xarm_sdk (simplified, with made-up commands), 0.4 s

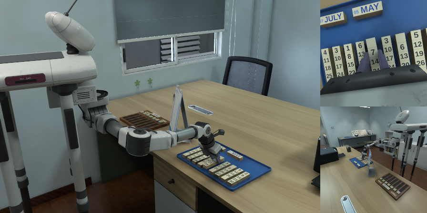R 787 -204 788, 45 13 -88, 28 -96 0, 25. Base. Camera 64 -1351 1558, 33 88 -34, 93 -36 -3
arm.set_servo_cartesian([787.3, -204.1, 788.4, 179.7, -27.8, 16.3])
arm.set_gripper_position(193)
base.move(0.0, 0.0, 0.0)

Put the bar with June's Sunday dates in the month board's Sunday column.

arm.set_servo_cartesian([734.4, -145.2, 826.1, 180.2, -22.9, 15.6])
arm.set_gripper_position(147)
base.move(0.0, 0.1, 0.0)
